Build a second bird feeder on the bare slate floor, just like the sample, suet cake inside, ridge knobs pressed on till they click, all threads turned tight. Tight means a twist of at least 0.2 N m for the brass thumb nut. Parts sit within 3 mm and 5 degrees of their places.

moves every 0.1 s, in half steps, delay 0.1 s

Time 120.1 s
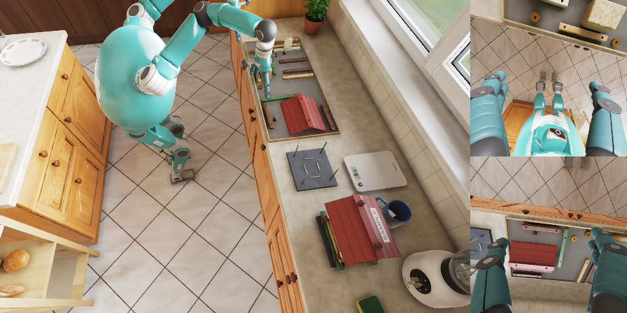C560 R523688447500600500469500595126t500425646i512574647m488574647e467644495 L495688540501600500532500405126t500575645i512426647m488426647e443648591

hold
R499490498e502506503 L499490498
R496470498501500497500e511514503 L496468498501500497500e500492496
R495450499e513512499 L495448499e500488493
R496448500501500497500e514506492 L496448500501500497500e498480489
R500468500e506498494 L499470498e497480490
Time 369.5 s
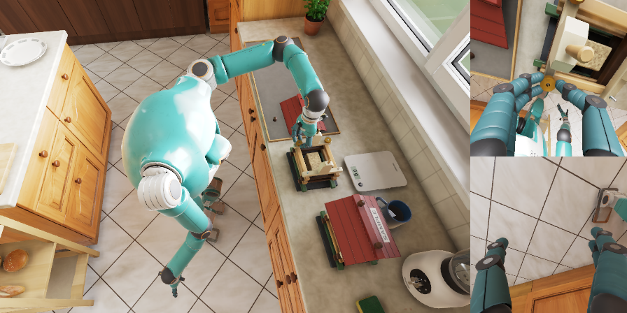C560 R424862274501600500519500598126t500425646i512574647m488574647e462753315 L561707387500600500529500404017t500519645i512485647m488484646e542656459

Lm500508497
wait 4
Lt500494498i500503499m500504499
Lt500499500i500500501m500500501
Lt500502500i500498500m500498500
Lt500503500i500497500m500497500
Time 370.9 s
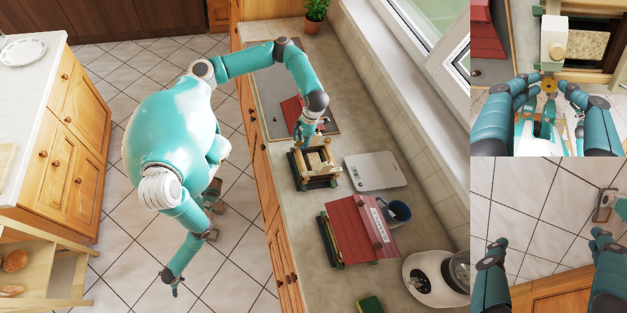C560 R424862274501600500519500598126t500425646i512574647m488574647e462753315 L561708387500600500514500401026t500523646i512480646m488480646e542657459

L524498521t500499500
L518500519i500499500
L490500503
L465500495
L452500500
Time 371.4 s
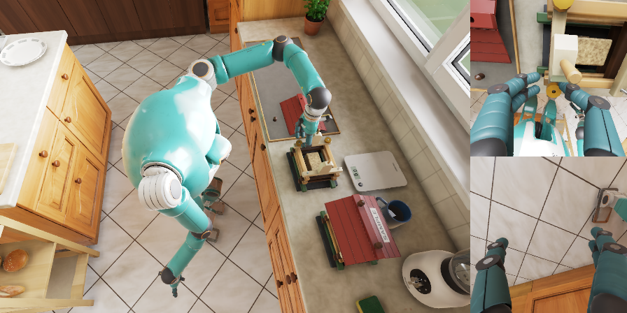C560 R424862274500600500519500598126t500425646i512574647m488574647e462753315 L563707390501600499514499401029t500525646i512479646m488479646e542657461

L458500492
L476500463t500493498
L499502454
L519502477t500499499
L530500499500500500500t500501500
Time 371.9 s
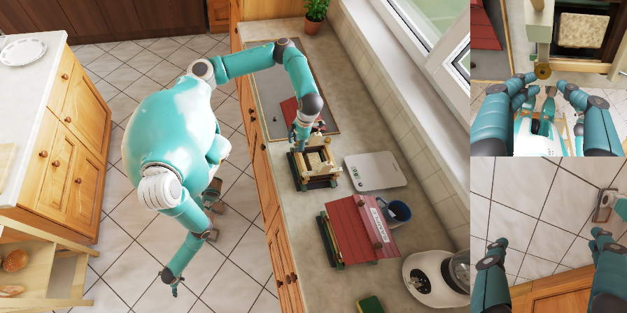C560 R424862274501600500519500598126t500425646i512574647m488574647e462753315 L556707383500600500514500401028t500521645i512472647m488479646e543657457

L537502504i500509499
L536502502i500511498
L534500503i500512498e500496496
L529500513i500509498m500506500e496494509
L515500533i500501500m500510499
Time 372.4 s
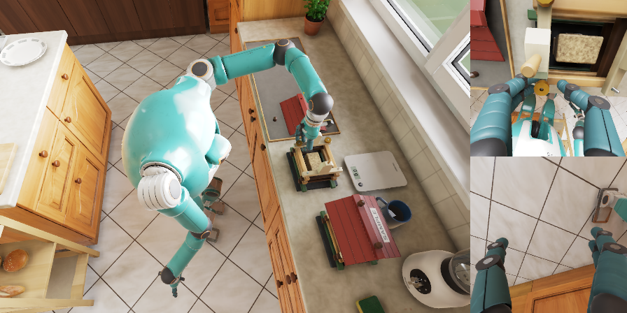C560 R424862274501600500519500598126t500425646i512574647m488574647e462753315 L564707385500600501514501401029t500522645i512481646m488471648e543657456

L493502536i500497501m500510499
L473500513m500503499
L461500497
L452500500m500498500
L458500492
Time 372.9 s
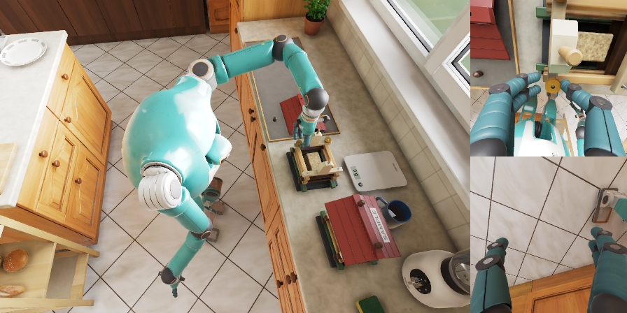C560 R424862274500600500519500598126t500425646i512574647m488574647e461753315 L560708389501600500514500401030t500527646i512479647m488480646e542656461

L477500465t500494499
L500502456
L519502477t500499500
L531500498t500501500i500503499
L537500504i500508498
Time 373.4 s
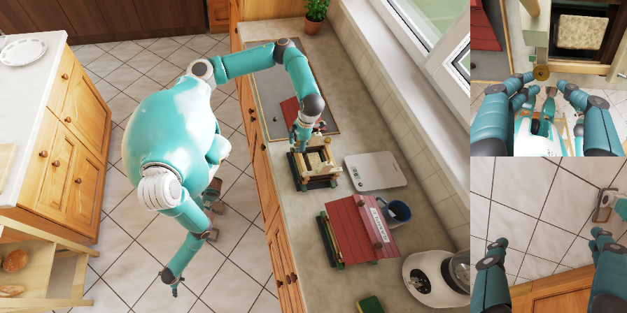C560 R424862274501600500519500598126t500425646i512574647m488574647e462753315 L557707384500600501515501401030t500522645i512471648m488479646e543656456

L539502503i500511497
L536500502i500511497
L527500514i500509498m500506499
L513502534i500501500m500510498
L493500536i500497501m500510498
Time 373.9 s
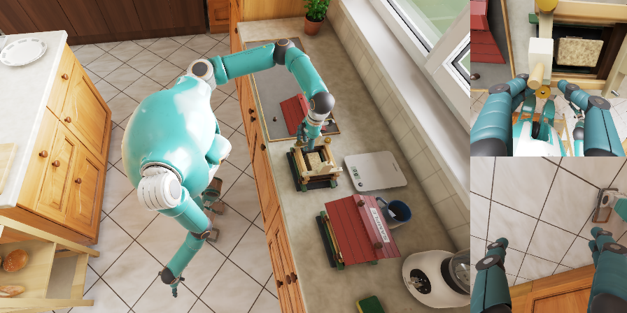C560 R424862274501600500519500598126t500425646i512574647m488574647e461753315 L565708387500600500514500401027t500523645i512482645m488475647e543657456

L473500513m500503499
L461500497m500499500
L453500499
L460500491t500495499
L477500465t500494499
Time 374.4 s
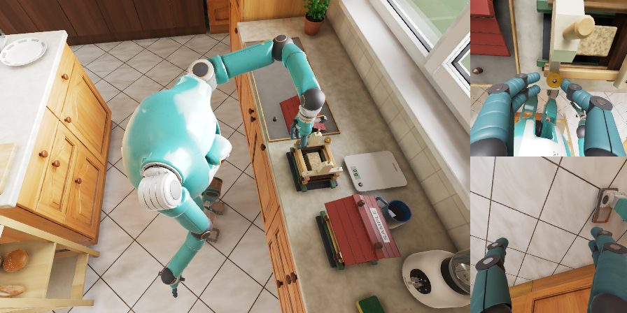C560 R424862274501600500519500598126t500425646i512574647m488574647e462753315 L557708389501600500514500401031t500527646i512479646m488479646e541657462

L500502456
L519502477t500499500
L531500498
L537502504t500501500i500509499
L536502502i500511498
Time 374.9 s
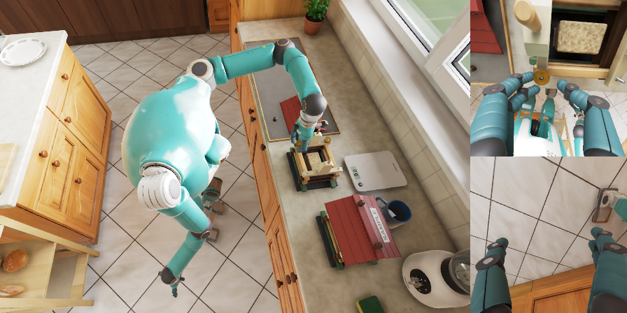C560 R424862274501600500519500598126t500425646i512574647m488574647e461753315 L559708384500600500515500401030t500522645i512471648m488479646e543657456

L534500503i500511498
L530502515i500509498m500506499
L516502535i500502499m500510498e490494531
L495500535i500498500m500510498
L473498513i500496501m500503500
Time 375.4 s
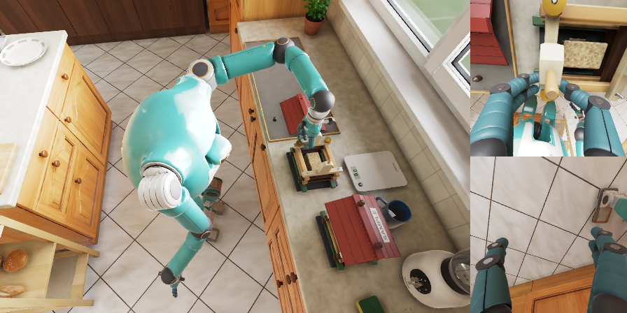C560 R424862274501600500519500598126t500425646i512574647m488574647e461753315 L565708389500600500514500401025t500523645i512482646m488478646e542657459

L460502498m500499500
L452502500
L458502492t500495499
L477500465t500494499
L502500455
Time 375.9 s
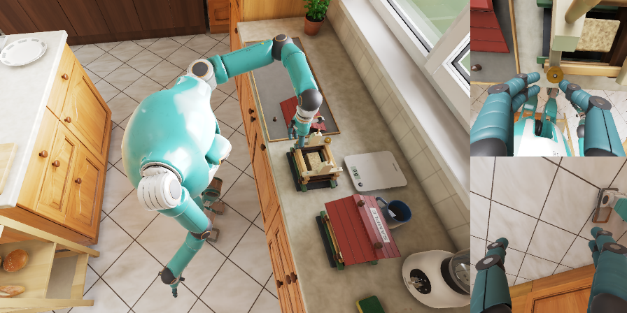C560 R424862274501600500519500598126t500425646i512574647m488574647e461753315 L556708388501600500514500401028t500524645i512479647m488479646e541656462

L519502477t500499500
L530500499t500501500
L538502506i500509498
L539502503i500511498
L534500503i500511497
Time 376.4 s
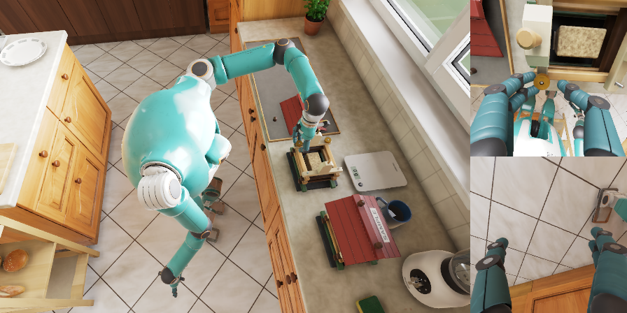C560 R424862274501600500519500598126t500425646i512574647m488574647e461753315 L561708385499600501514501401031t500523645i512473647m488476647e543657456

L518500508i500508498
L489502513i500501500m500510499
L476500514i500497501m500510499
L484500509m500508499
L495500503m500502500
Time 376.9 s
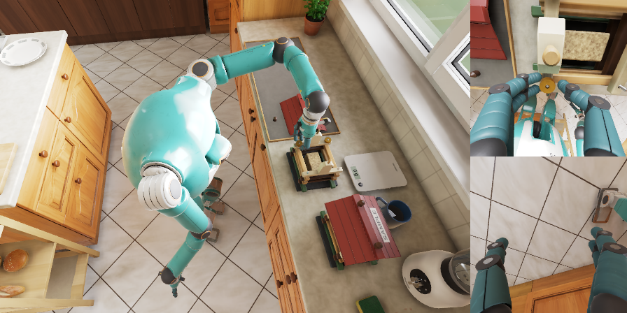C560 R424862274501600500519500598126t500425646i512574647m488574647e461753315 L561708387500600500514500401026t500523645i512480646m488480647e542657459

Lm500498500
hold
L510500508
L525498520
L518498519
L490498503t500499500
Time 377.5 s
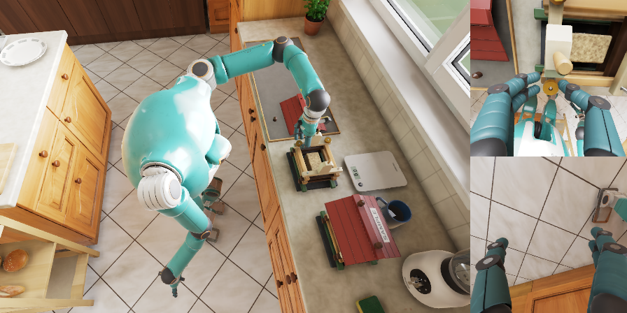C560 R424862274501600500519500598126t500425646i512574647m488574647e461753315 L563708389500600500514500401027t500524645i512479646m488479647e542657460

L465500495
L452500500t500497500
L458500492t500495499
L476500463t500493498
L499502454t500496499
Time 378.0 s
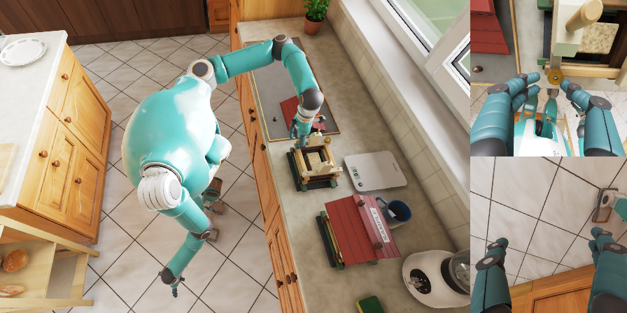C560 R424862274501600500519500598126t500425646i512574647m488574647e461753315 L557708389501600500514500401029t500525646i512479646m488479647e541657462

L519502477t500499500
L531500498t500501500
L537502504i500509499
L536502502t500501500i500511498
L534500503i500512498
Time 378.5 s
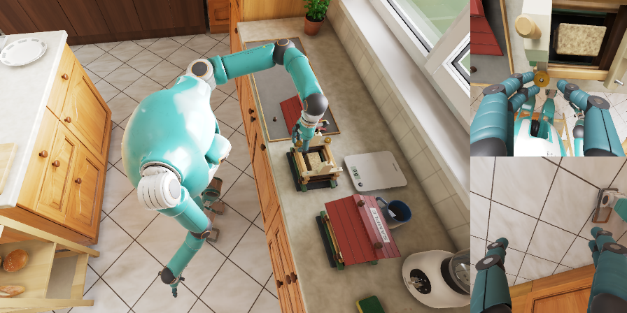C560 R424862275501600500519500598126t500425646i512574647m488574647e461753315 L560708384500600500515500401030t500522645i512471648m488478647e543657456

L529502513i500509498m500506499
L515502533i500501500m500510498e490494531
L493500536i500497500m500510498
L473498513m500504499
L460502498m500499500
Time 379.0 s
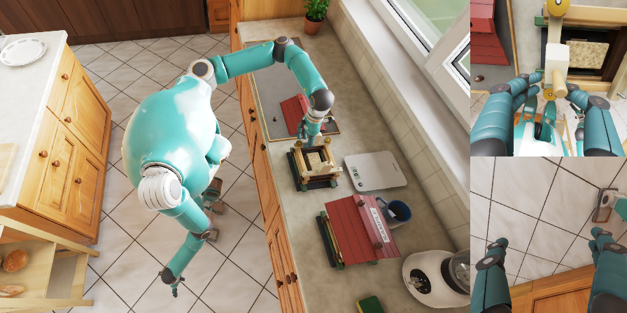C560 R424862274501600500519500598126t500425646i512574647m488574647e461753315 L565708390500600500514500401025t500522645i512481646m488479646e542657460

L452502500i500499501
L459502494
L479500464t500494499
L502500455
L519502477t500499500
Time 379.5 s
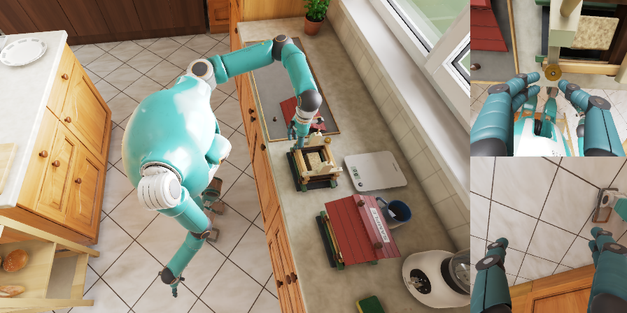C560 R424862274501600500519500598126t500425646i512574647m488574647e461753315 L556708386500600500514500401027t500523645i512478647m488479646e542656459

L530500499t500501500i500504499
L537502504i500509498
L538502501i500511497
L533500501i500511497
L527502514i500509497m500506499
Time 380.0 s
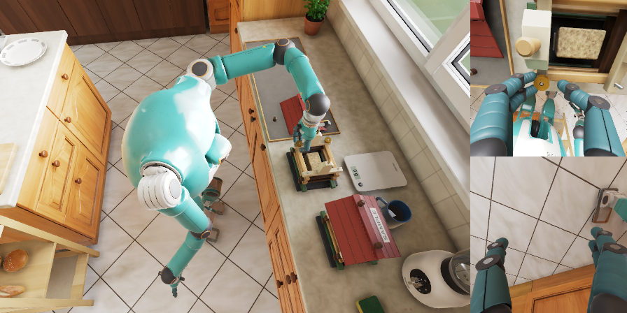C560 R424862274501600500519500598126t500425646i512574647m488574647e461753315 L562708384499600501515501401031t500523645i512475647m488473647e543657456

L514502536i500501500m500510499
L495500535i500498501m500510498
L475500512i500496501m500504499
L461500497m500499500
L452500500m500498501
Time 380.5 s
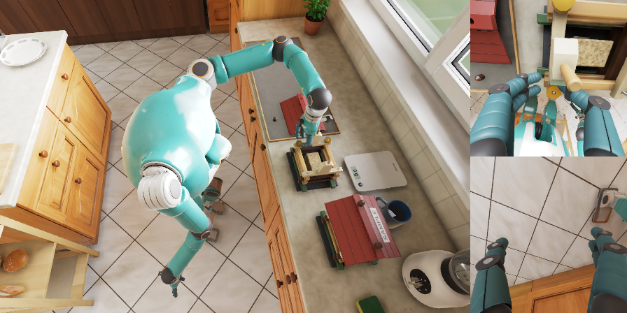C560 R424862274501600500519500598126t500425646i512574647m488574647e461753315 L563708390501600500515500401027t500524646i512480646m488480646e542657461

L458500492t500495499
L479500464t500494499
L502500455
L519502477t500499500
L530502499t500501500i500504500
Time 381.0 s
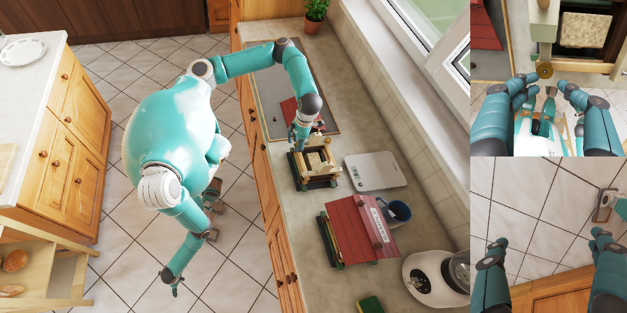C560 R424862274501600500519500598126t500425646i512574647m488574647e461753315 L556708384500600500514500401028t500522645i512474647m488478647e543657457

L537502504i500510499
L536502502i500512499
L534500503i500512498
L529502513i500510498m500506498
L515502533i500502499m500510497
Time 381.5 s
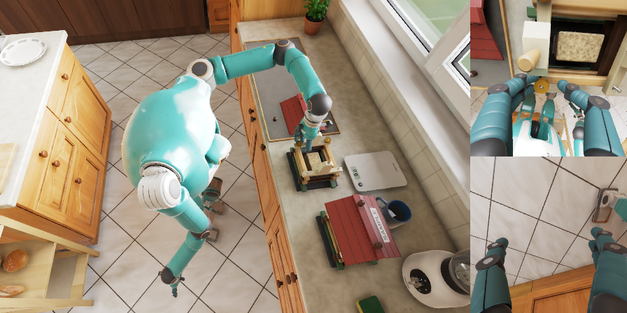C560 R424862274501600500519500598126t500425646i512574647m488574647e461753315 L563708385500600500514501401030t500523645i512479647m488471648e543658456

L493500536i500497500m500510497
L474498515m500504499e492490521
L461500497i500497501m500500501
L452500500m500498501
L458502492t500495499
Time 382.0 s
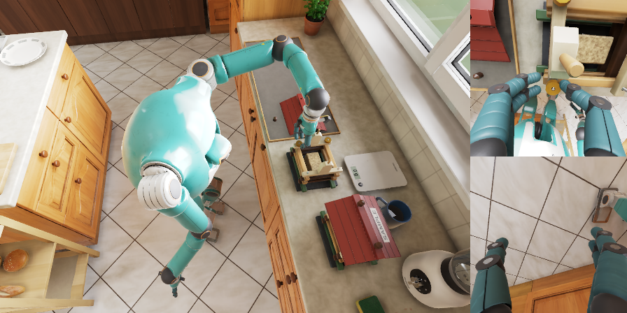C560 R424862274501600500519500598126t500425646i512574647m488574647e461753315 L561708389501600500514500401029t500526646i512480646m488480646e541656461

L479502464t500494499
L502500455
L519500477t500499500
L530500499t500501500i500504499
L537502504i500509498
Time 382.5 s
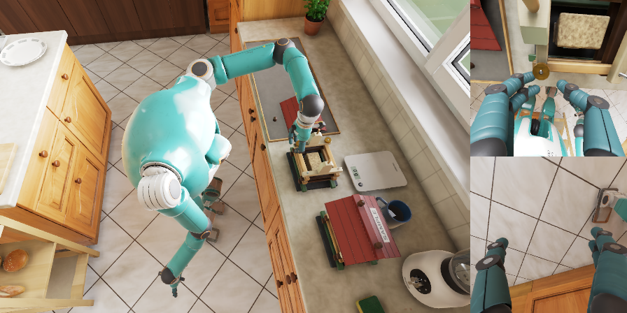C560 R424862274501600500519500598126t500425646i512574647m488574647e461753315 L557708383500600501514501401029t500521645i512471648m488479646e543657456

L537502504i500512497
L534502503i500512497
L521502508i500510497
L493502516i500503499m500509498
L479500515i500498501m500510498
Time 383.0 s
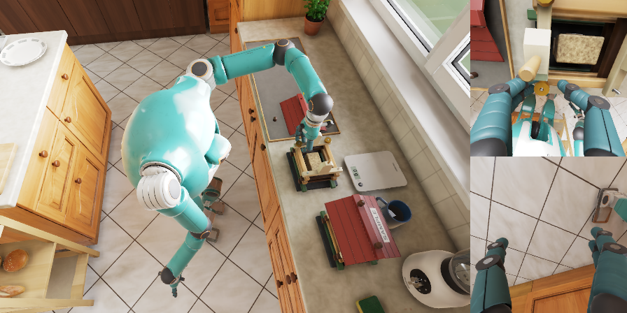C560 R424862274501600500519500598126t500425646i512574647m488574647e461753315 L564708385500600500515501401029t500523645i512482645m488471648e543657456

L484500509i500496502m500508499
Lm500501500
L500500500
Li500499500m500498500
L502500499505480501500m500498500
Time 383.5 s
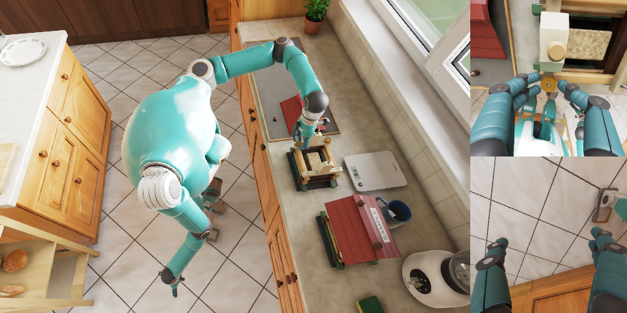C560 R424862274501600500519500598126t500425646i512574647m488574647e461753315 L561708387500600500514500401026t500523645i512479647m488480646e542657459

L503500501512444505500
L503500501512420505500
L502500499506412503500
L500500500503410501500
L499500503502410499500e495488507
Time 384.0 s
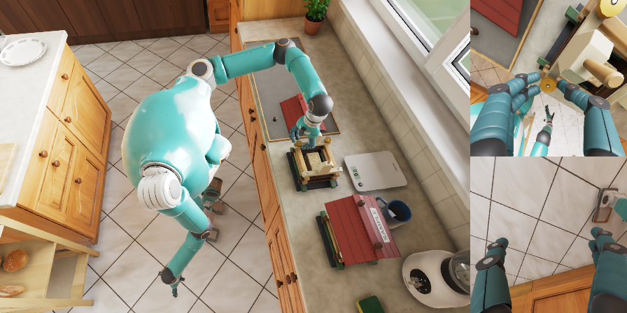C560 R424862274501600500519500598126t500425646i512574647m488574647e461753315 L561708387495600505568507427027t500523645i512479647m488478646e543656456

L499500503500430500500
L498500501500466500500
hold
L501502502
hold
hold
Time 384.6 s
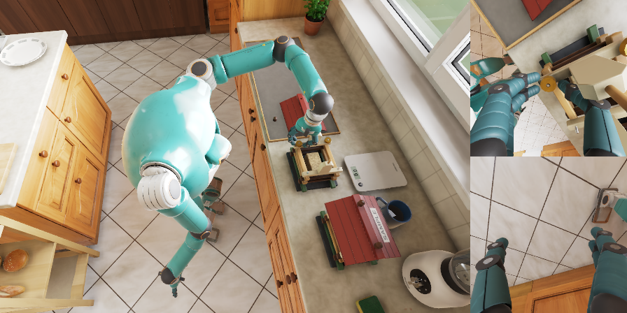C560 R424862274501600500519500598126t500425646i512574647m488574647e461753315 L561708387494600503591507460028t500524646i512479647m488478646e542654457

L500502504500502500500t500498500
hold
L500502504
L500502504501500502500
hold
Lt500497499
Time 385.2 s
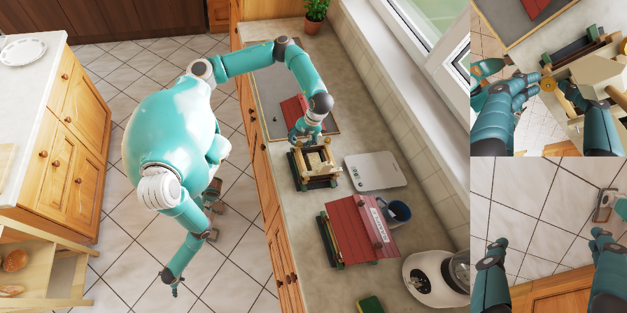C560 R424862274501600500519500598126t500425646i512574647m488574647e461753315 L561708387494600503591507458028t500524646i512479647m488478646e542654457

Lt500498500i500505500m500504501
Lt500499500
Li500505500m500505500
Li500505500m500506500
Li500505500m500506500
Li500505500m500501500
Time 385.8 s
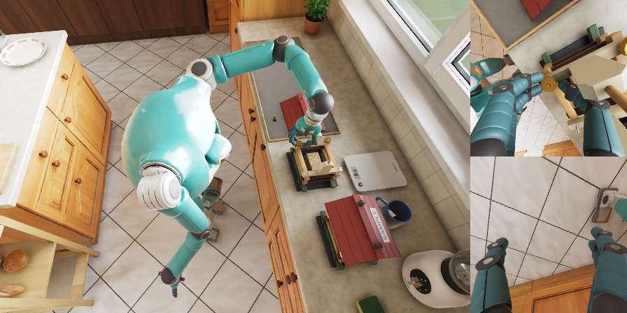C560 R424862274501600500519500598126t500425646i512574647m488574647e461753315 L561708387493600503591507458022t500524646i512485647m488484648e542654457

Lt500497499i500501499m500503499
Lt500489496i500506497m500508496
Lt500478491i500515493m500517493
Lt500468484i500523489m500524488
Lt500467483i500524488m500526488
Lm500524489
L504500507500506500500t500469484i500524488m500522489
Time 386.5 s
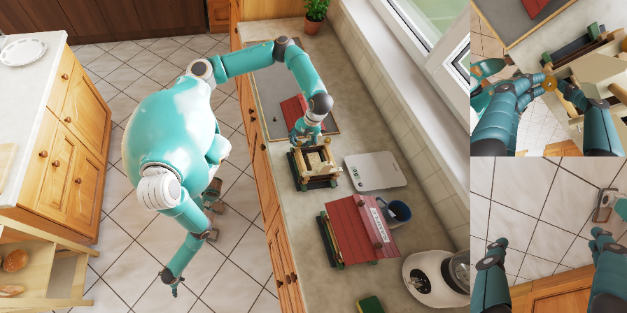C560 R424862274501600500519500598126t500425646i512574647m488574647e461753315 L560709387494600502590507457016t500521645i512487646m488488646e542655457

L505502509500520500500m500521490
L505502509503530501500t500470485
L504502507503534501500
L505502504502534499500
L503500505500536500500
